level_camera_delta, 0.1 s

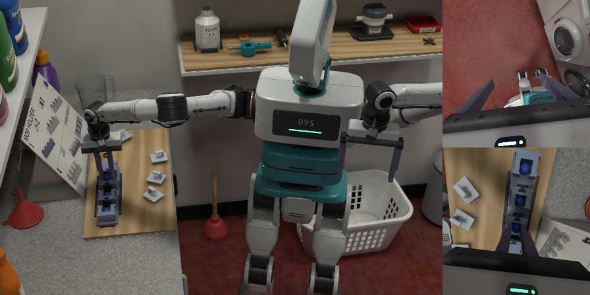R -401 1249 1479, 0 100 0, -99 0 -13, 23. L 394 1030 1220, 0 100 0, -98 0 19, 128. Base. Camera 1312, -1 61 79, 100 1 0

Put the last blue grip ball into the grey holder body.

R500501500500500500515 L500500500 B500500500
